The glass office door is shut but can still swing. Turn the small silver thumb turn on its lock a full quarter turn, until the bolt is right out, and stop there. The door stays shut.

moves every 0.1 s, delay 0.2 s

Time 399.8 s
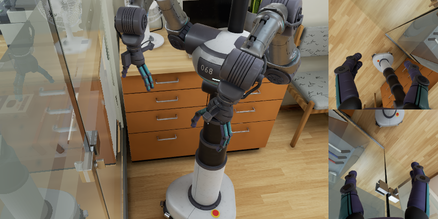C540 R479608407500600500579500439083t500450596i508549597m492549597e494558460 L518611355463593495437480575062t500537596i508464597m492464597e566560402

L462524504488512527500t500495500i500504500m500504500
L462524504487510527500t500495500i500504500m500504500
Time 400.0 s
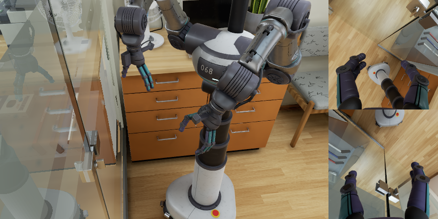C540 R479607407500600500579500439083t500450596i508549597m492549597e494558460 L512615356449586494447475581055t500534596i508469597m492469597e568560400

L462524505486510527500t500501500i500502500m500502500
L463522504485508526500t500493500i500510499m500510499
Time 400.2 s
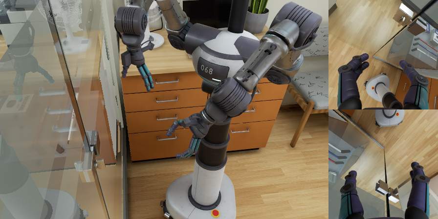C540 R479607407500600500579500439083t500450596i508549597m492549597e494558460 L501621358428569491463473589048t500531596i508472597m492472597e573566389

L465520503485506525500t500501500i500501500m500501500
L467519503485505524500t500498500
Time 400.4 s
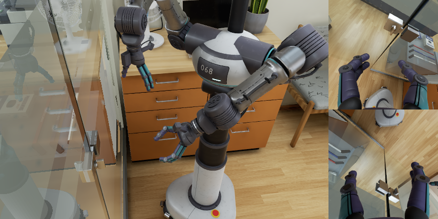C540 R479607407500600500579500439083t500450596i508549597m492549597e494558460 L493627359416553490474476594045t500531597i508474597m492474597e576578377

L468518503485504523500t500499499
L468518503485503523500
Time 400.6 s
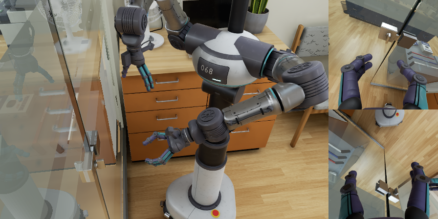C540 R479607407500600500579500439083t500450596i508549597m492549597e494558460 L485631359408536489482483597042t500529597i508476597m492476597e577596370

L470518503487502522500
L474517503489501519500t500499500
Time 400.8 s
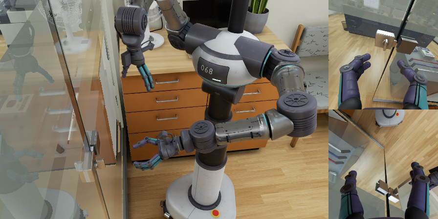C540 R479607407500600500579500439083t500450596i508549597m492549597e494558460 L478634360403519488486492599042t500528596i508474597m492474597e574615369

L485512501493499511500
hold
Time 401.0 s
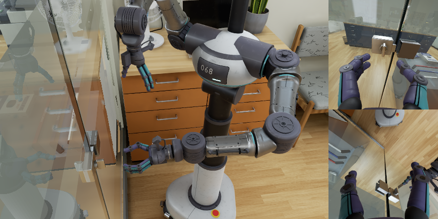C540 R479607407500600500579500439083t500450596i508549597m492549597e494558460 L472637360401504488488498599042t500527596i508474597m492474597e570631375

L500500500
hold
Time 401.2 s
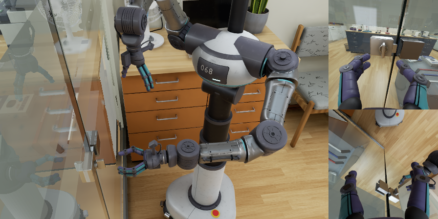C540 R479607407500600500579500439083t500450596i508549597m492549597e494558460 L471639360401501487487500599042t500527596i508474597m492474597e568635377

L499499501t500499500i500501500m500501500
L494499500t500495500i500505500m500505500
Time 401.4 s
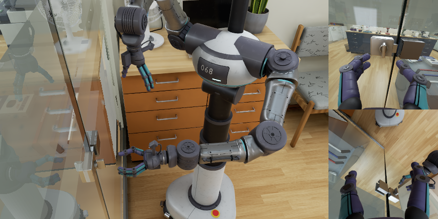C540 R479607407500600500579500439083t500450596i508549597m492549597e494558460 L471639360401500487487500599042t500527596i508474597m492474597e568636377

L488499499
L483499498500500501500t500495500i500505500m500505500
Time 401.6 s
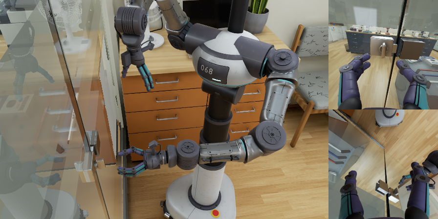C540 R479607407500600500579500439083t500450596i508549597m492549597e494558460 L471639360401500487487500599041t500526596i508474597m492474597e568636377

L482500498t500495500i500505500m500505500
L484500499t500495500i500505500m500505500
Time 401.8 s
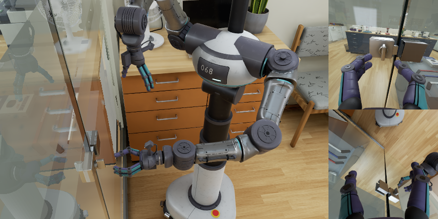C540 R479607407500600500579500439083t500450596i508549597m492549597e494558460 L468639360401500487487500599034t500523596i508478597m492478597e565635378

L487499499t500495500i500506500m500506500
L491500499t500495500i500506500m500506500
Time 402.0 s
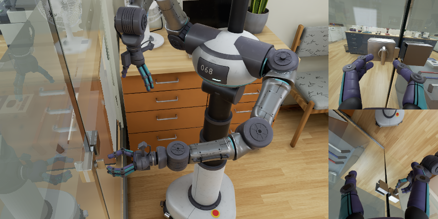C540 R479607407500600500579500439083t500450596i508549597m492549597e494558460 L463639359401500487487500599028t500520596i508481597m492481597e558635382

L494500500t500495500i500506500m500506500
Lt500495500i500506500m500506500
